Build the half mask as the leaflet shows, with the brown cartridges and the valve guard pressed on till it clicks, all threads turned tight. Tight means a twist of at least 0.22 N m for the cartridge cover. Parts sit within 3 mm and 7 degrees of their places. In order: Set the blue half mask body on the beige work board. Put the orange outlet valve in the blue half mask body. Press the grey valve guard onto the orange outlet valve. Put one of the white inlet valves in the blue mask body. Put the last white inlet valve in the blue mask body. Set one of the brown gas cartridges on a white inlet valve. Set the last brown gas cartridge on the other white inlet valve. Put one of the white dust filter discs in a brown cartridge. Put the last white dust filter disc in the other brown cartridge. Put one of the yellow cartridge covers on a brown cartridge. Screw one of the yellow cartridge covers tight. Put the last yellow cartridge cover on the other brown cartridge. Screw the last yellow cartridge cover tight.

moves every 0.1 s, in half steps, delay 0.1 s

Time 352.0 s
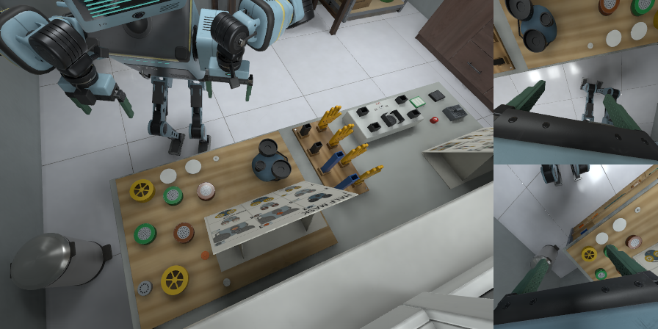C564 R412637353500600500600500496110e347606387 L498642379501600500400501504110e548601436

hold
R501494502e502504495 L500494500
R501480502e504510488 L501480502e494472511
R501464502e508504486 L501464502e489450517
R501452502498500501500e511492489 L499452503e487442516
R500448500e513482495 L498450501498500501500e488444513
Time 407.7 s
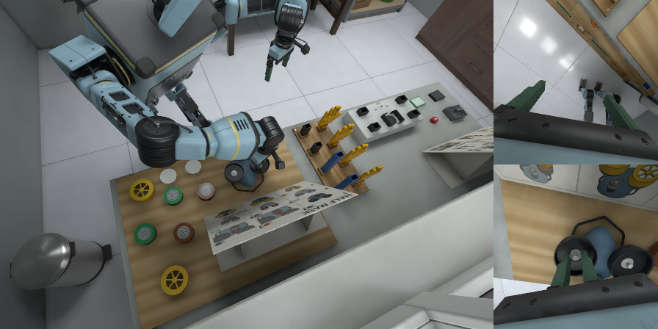C564 R529690342500600500430500429020e458618319 L545664437500600500437500422110e554632510

R467458476
R450456461
R436464452e436470456
R430470448500500500540e429472457
R430470448501500502540
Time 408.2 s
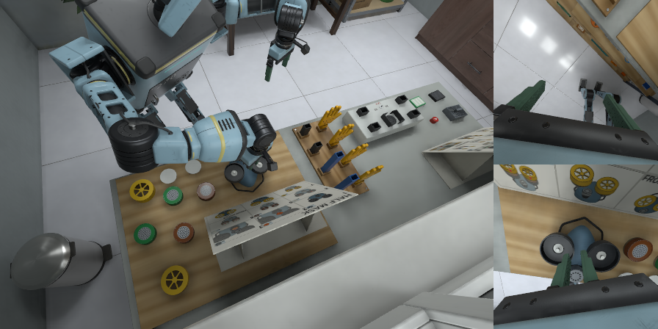C564 R519680335501600500430500429020e447611312 L545665437500600500437500422110e554632510

R433472451501500502540
R433474451501500502540
R445478459500500500532
R464484473
R482492486
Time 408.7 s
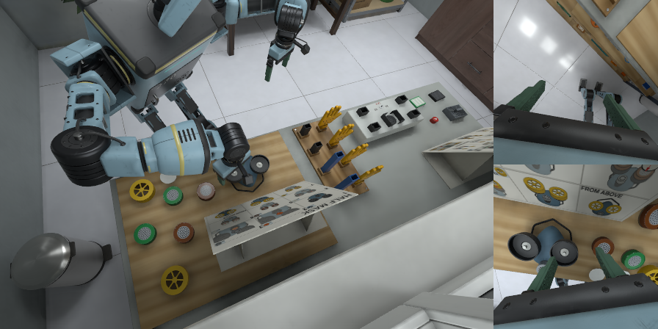C564 R501673322501600500430500429080e427607302 L545664437500600500437500422110e554632510

R493498494
hold
hold
B496498495
B486494484
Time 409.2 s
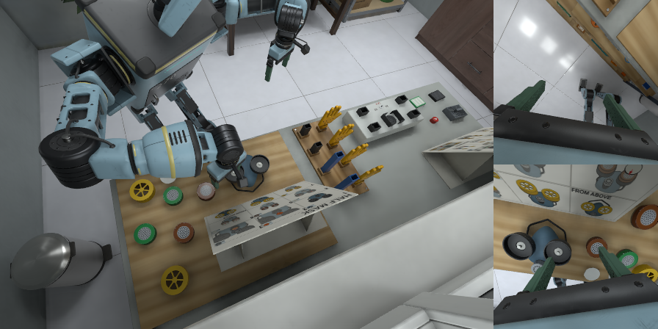C564 R498672320500600500430500429083e424607301 L545664437500600500437500422110e554632510

B476489473
B474488471
B483492481
hold
hold
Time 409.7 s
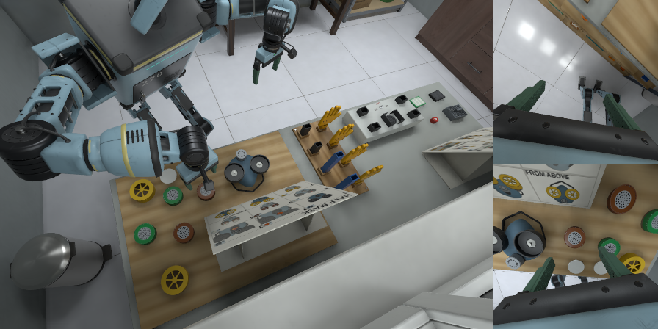C564 R477672318501600500424501435083e403607304 L532664431500600500431500427110e549632502

hold
hold
hold
hold
hold
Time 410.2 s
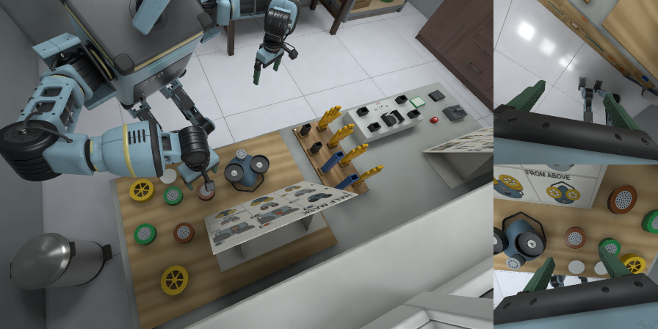C564 R479672317500600500425500434083e404607304 L534664431500600500431500427110e549632503

hold
hold
R499510503
R499524503
R499544503
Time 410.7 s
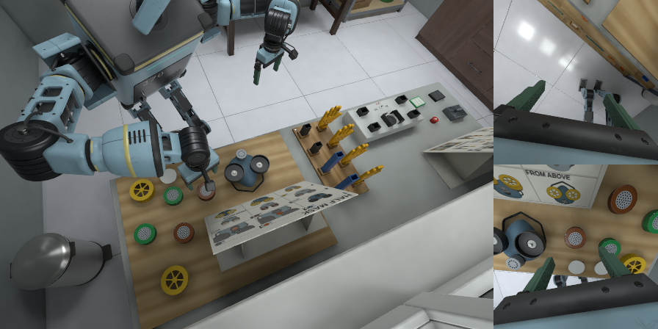C564 R479673318500600500425500434083e404607304 L534664431500600500431500427110e549632503

R500560500
R500568500
R500566500
R500550500
R500530500
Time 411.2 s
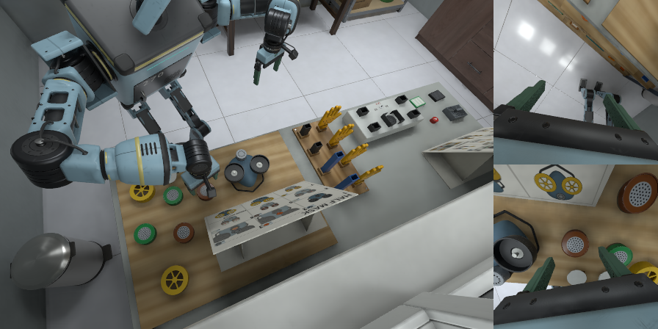C564 R479689318500600500425500434083e406615303 L534664431500600500431500427110e549632503

hold
R500504500
hold
hold
R500514500
R501528497e509510501
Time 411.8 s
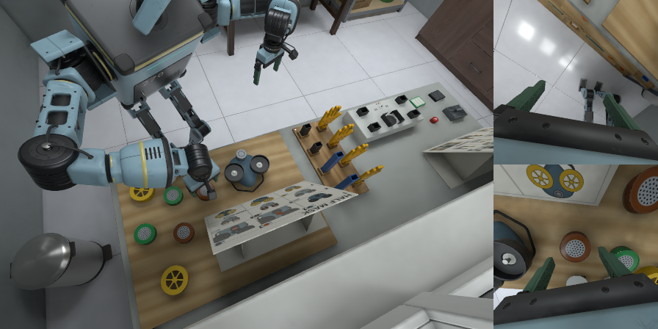C564 R479693318500600500425500434083e406617303 L534664431500600500431500427110e549632503

R501534497e509510501
R502534499
R500530500
R500522500
R500514500
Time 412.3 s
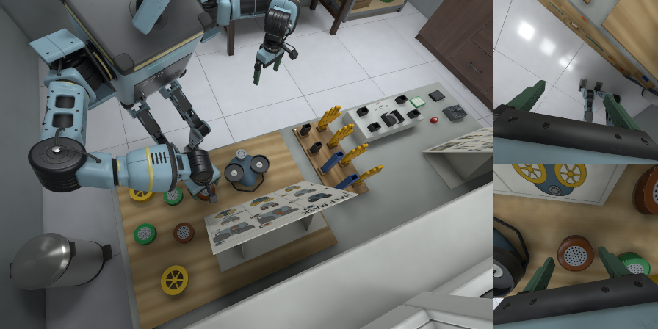C564 R479701317500600500424500434083e408620303 L534664431500600500431500427110e549632503

hold
hold
R500498500500500500460
R500498500500500500460
R500500500500500500460
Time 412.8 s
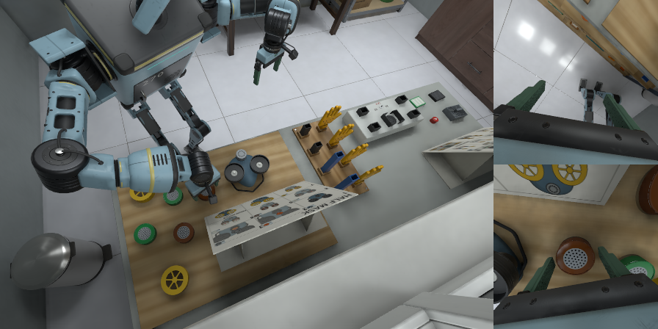C564 R479703317500600500424500434075e409621303 L534664431500600500431500427110e549632503

R500500500500500500490
R500498500500500500490
R500484500500500500490
R503464501
R510438505
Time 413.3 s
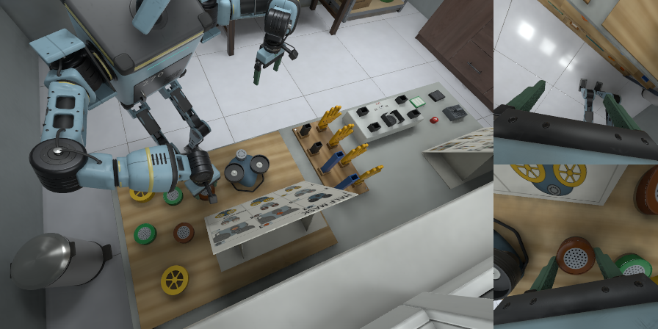C564 R479700317500600500424500434067e408621303 L534664431500600500431500427110e549632503

R519418510
R538414520e526456518
R557426529
R573444538
R584462544
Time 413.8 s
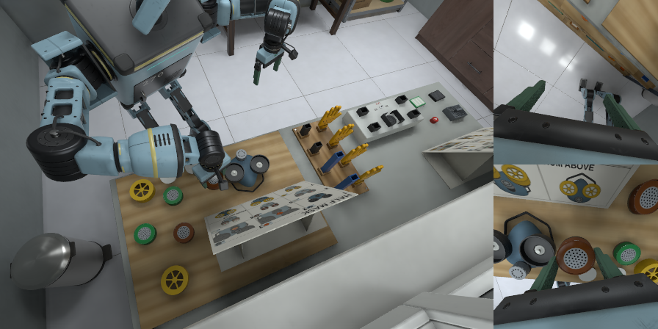C564 R489680323500600500425500434067e413611306 L534664431500600500431500427110e549632503

R589474547
R590480548
R590482548
R589484547
R587488546
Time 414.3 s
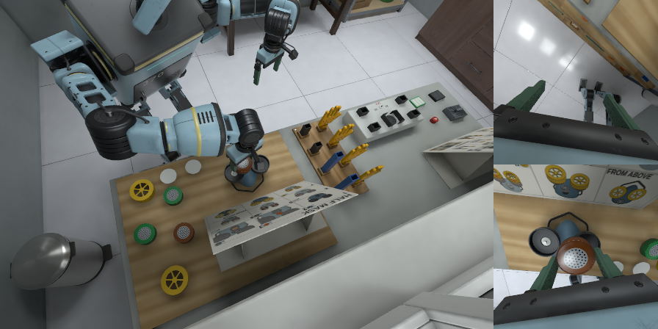C564 R514673336500600500425500434067e437611320 L534664431500600500431500427110e549632503

R579494542
R554510528
R524524512
R506520500
R501506497499500498500
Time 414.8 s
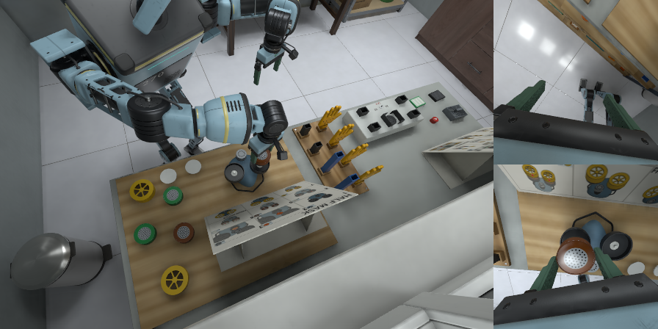C564 R528675343500600500425500434067e452616335 L534664431500600500431500427110e549632503

hold
hold
R501510497
R501524497
R503534497
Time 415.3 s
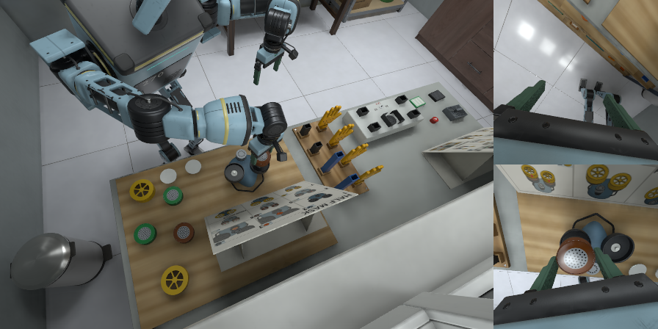C564 R528677343500600500425500434067e452617335 L534664431500600500431500427110e549632503

R504534499
R502528499
R500524500
R500520500
R500516500
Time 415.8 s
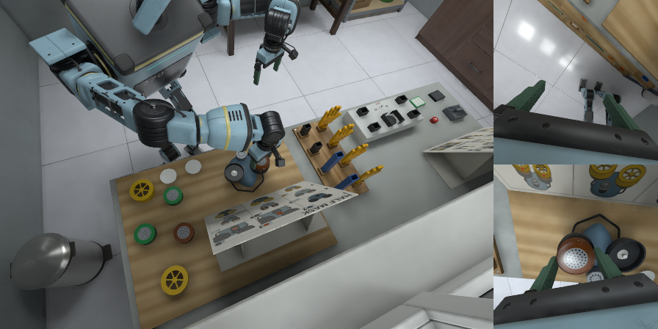C564 R529685342500600500425500434067e453621335 L534664431500600500431500427110e549632503

hold
hold
hold
R500500500500500500513
hold
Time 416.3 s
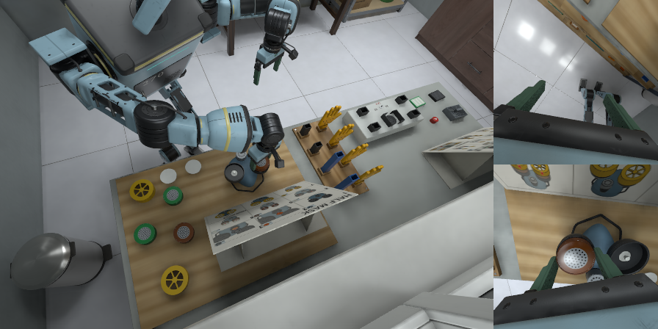C564 R529687342500600500425500434069e453622335 L534664431500600500431500427110e549632503

hold
hold
R498492501
R497478499e498478501
R487464488e486468486
R464456473500502500500
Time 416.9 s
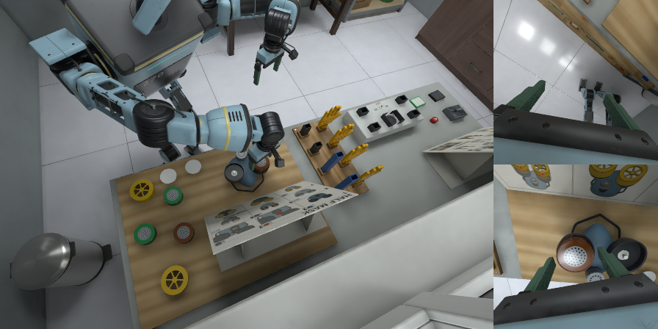C564 R529685342500600500425500434080e453620335 L534665431500600500431500427110e549632503

R441466454500504500500
R426492443500506500500
R420510439501506502503
R420514439501504502500
R420514439500504500500
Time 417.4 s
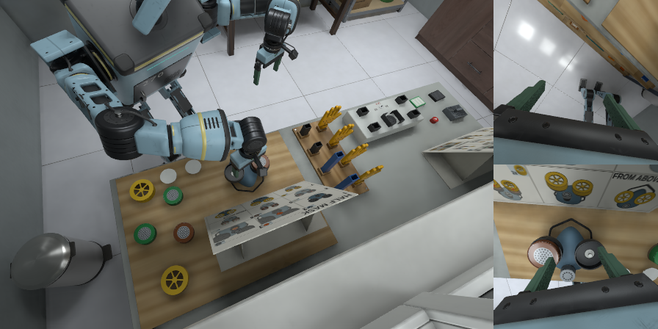C564 R513679330501600499422500437083e437614320 L534664431500600500431500427110e549632503

R420516439500506500500
R419516437501506502500
R420514439501504502500
R418514440501504502500e423500468
R420514439500506500500e421500473
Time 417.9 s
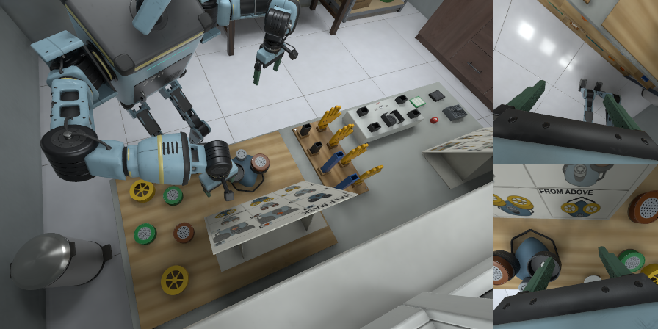C564 R490684314501600499419500441083e415614306 L534664431500600500431500427110e549632503

R419514437500506500500e420508476
R420516439501504502500e422510481
R421516436501504502500e426508486
R423514436500506500500
R446512429500506500500
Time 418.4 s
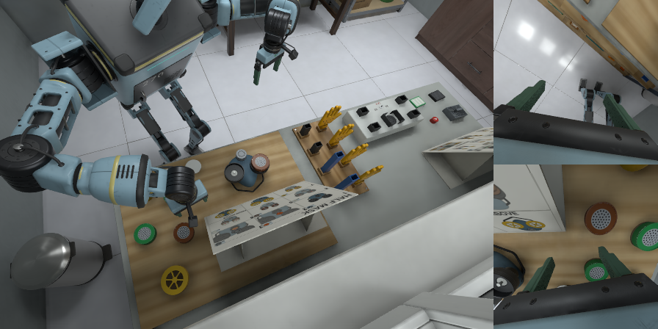C564 R468688297500600500417500445083e394616300 L534664431500600500431500427110e549632503

R486516420500504500500
R510518432498504501500
R511526463
R506524487
R501512497500500500500
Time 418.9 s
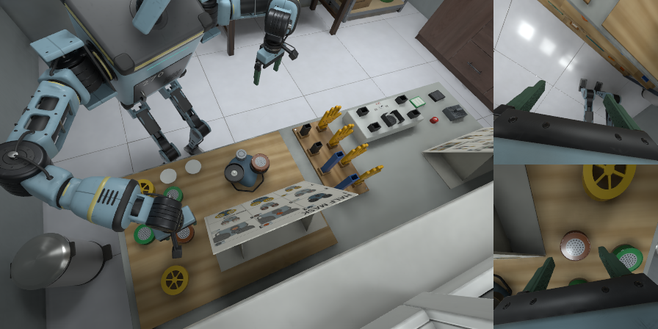C564 R463693280500600500414500448083e390620299 L534665431500600500431500427110e549632503

hold
hold
hold
hold
R501512502
R503522501
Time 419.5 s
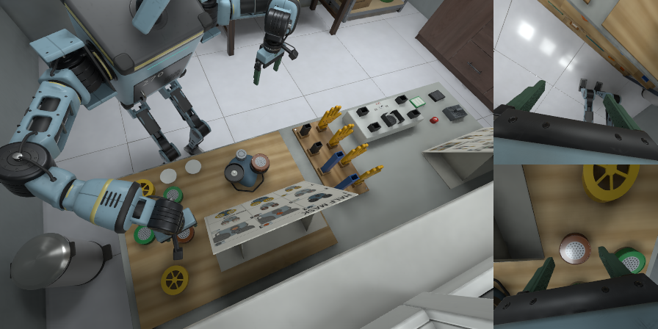C564 R463694279500600500414500448083e391621299 L534664431500600500431500427110e549632503

R503528501
R500528500
R500526500
R500520500
hold
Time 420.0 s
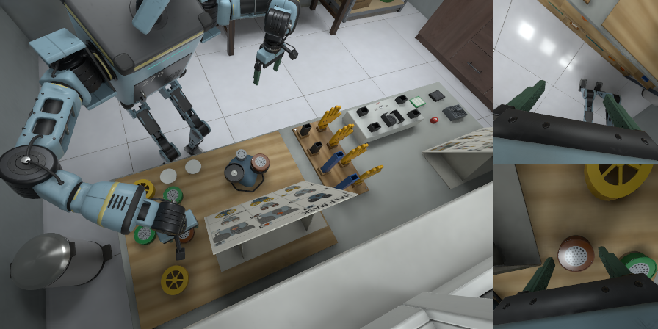C564 R463701279500600500414500448083e392624299 L534664431500600500431500427110e549632503

R500504500
R500500500500500500460
R500500500500500500460
R500500500500500500460
R500500500500500500490
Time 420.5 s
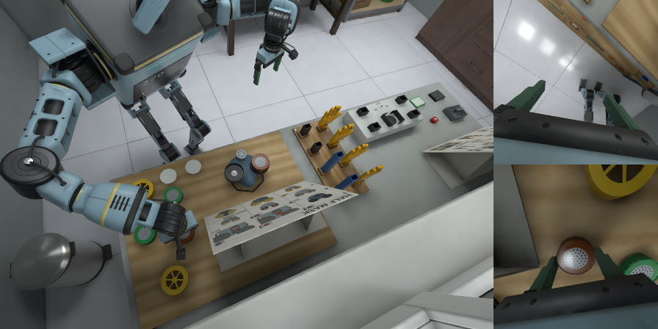C564 R463703280500600500414500448067e393625299 L534664431500600500431500427110e549632503

R500498500500500500490
R499484503500500500490
R497470510e489478500
R489468539
R485472566
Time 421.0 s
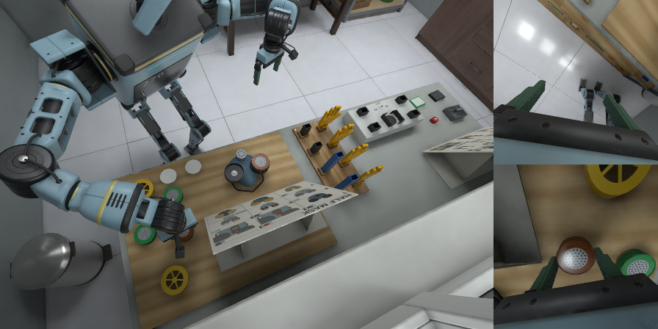C564 R463700280500600500415500448067e392623299 L534665431500600500431500427110e549632503

R509468578
R539468577
R561466573
R565464567e563472514
R567462566
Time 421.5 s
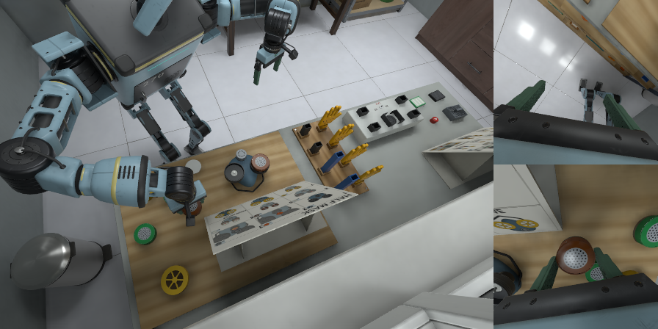C564 R471690302500600499415500448067e395617300 L534665431500600500431500427110e550633502

R565464567
R566466569
R567464566
R567462566
R567464566
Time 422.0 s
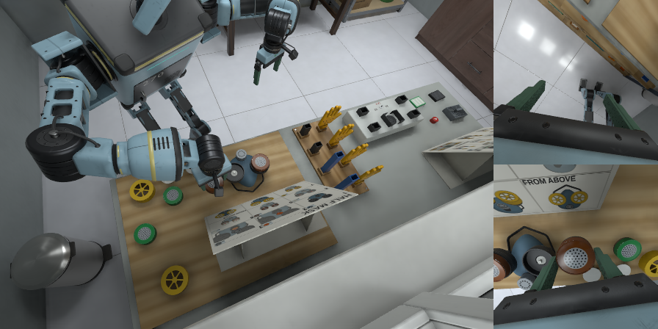C564 R487681318500600500415500448067e413611306 L534665431500600500431500427110e549632503

R566468564e568478542
R558478561e561484541
R539498540
R517520517
R503518503
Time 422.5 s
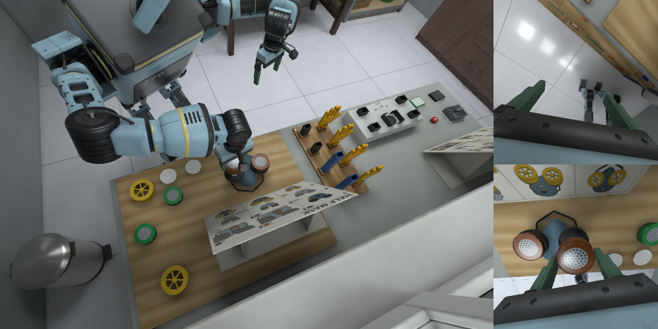C564 R504675334500600500415500448067e430608316 L534664431500600500431500427110e549632503

hold
hold
R503510497
R506520493
R506528493
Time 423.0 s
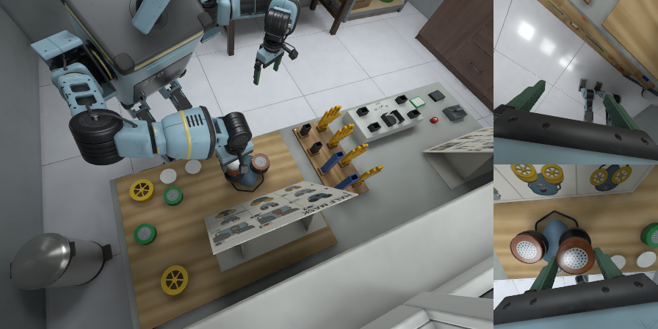C564 R504678334500600500415500448067e431610316 L534664431500600500431500427110e549632503

R504530494
R503526497
R500520500
R500518500
R500516500
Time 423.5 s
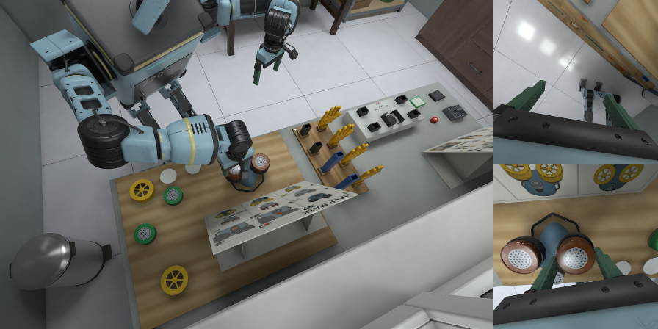C564 R505685333500600500415500448067e432614316 L534664431500600500431500427110e549632503

R500508500
hold
hold
R500500500500500500513
hold
hold
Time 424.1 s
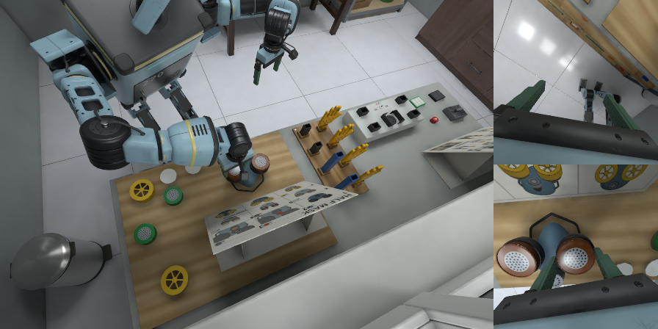C564 R505687333500600500415500448069e432615315 L534664431500600500431500427110e549632503

hold
R500496500
R499484503
R494472511
R478474537
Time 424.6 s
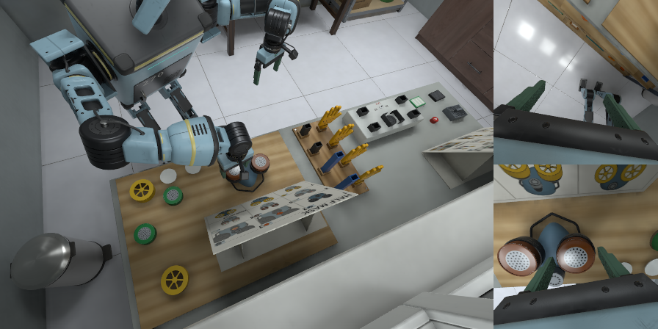C564 R505686333500600500415500448080e432614315 L534664431500600500431500427110e549632503

R459484559
R433508548
R412526522500502500497e448490471
R402538506e437496467
R399538501e433502466
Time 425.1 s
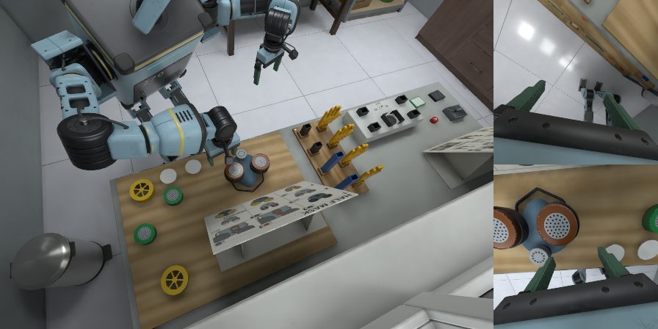C564 R491685343501600499414500448080e424610312 L534665431500600500431500427110e549632503

R404538501
R410536501
R432528501
R455516500
R478508500
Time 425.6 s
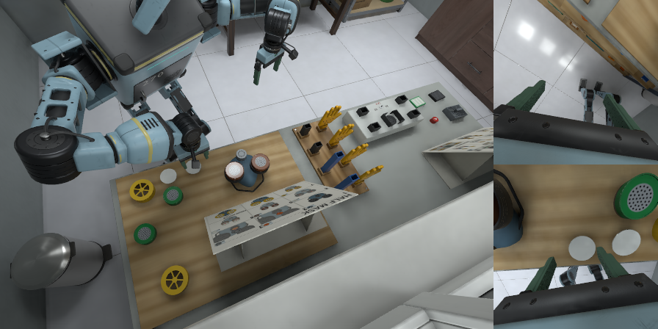C564 R467694344501600499414500449077e407612304 L534664431500600500431500427110e549632503

hold
hold
hold
hold
R500512500
R501526497
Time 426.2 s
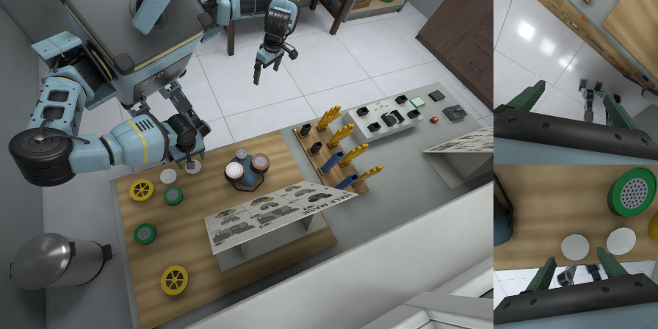C564 R464695344500600499414500449077e405612303 L534664431500600500431500427110e549632503

R501534497
R501536497
R500530500e512512502
R500522500502498499500
hold
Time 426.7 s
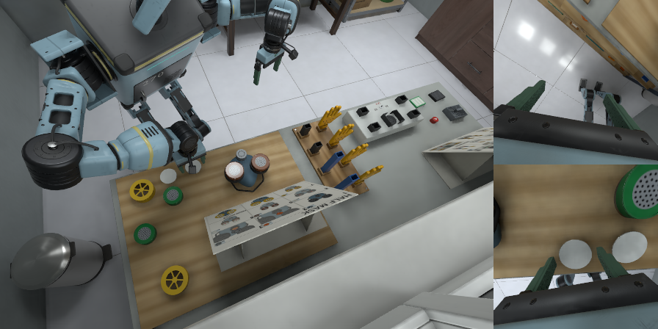C564 R464704343500600499414500449077e408616303 L534665431500600500431500427110e549632503

R500502500500500500500
hold
R500500500500500500460
R500500500500500500460
R500500500500500500460
